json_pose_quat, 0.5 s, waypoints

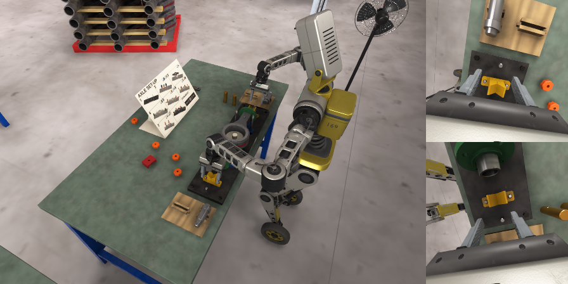R 365 -164 935, 0 23 -97, 100 1 0, 60. L 351 476 939, 0 21 -98, 100 2 0, 66. Base. Camera 33 1084 1933, 30 -60 -74, -89 -46 1
{"right": {"position": [0.365, -0.164, 0.935], "rotation": [0.081, -0.698, -0.706, -0.082], "gripper": 0.060}, "left": {"position": [0.351, 0.476, 0.939], "rotation": [0.074, -0.695, -0.711, -0.075], "gripper": 0.066}, "base": [0.000, 0.000, 0.000]}

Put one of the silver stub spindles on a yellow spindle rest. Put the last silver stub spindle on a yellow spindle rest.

{"right": {"position": [0.332, -0.307, 0.923], "rotation": [0.001, -0.701, -0.713, 0.001], "gripper": 0.066}, "left": {"position": [0.313, 0.620, 0.923], "rotation": [0.002, -0.699, -0.715, -0.002]}}
